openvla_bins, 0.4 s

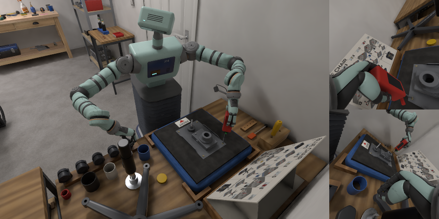R -165 158 837, 4 77 63, 100 -7 3, 0, tips 10 36 103, 18 41 105, 3 42 105. L 311 58 850, -1 79 61, 2 -61 79, 34, tips 2 -15 103, 21 -60 105, 4 -64 106. Base. Camera 839, -3 -77 -64

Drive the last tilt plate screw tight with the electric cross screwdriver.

128 128 128 128 128 128 1 128 128 128 128 128 128 128 128 128 128 128 129 128 128 128 62 128 128 128 128 128 128 128 128 128 128 128 128
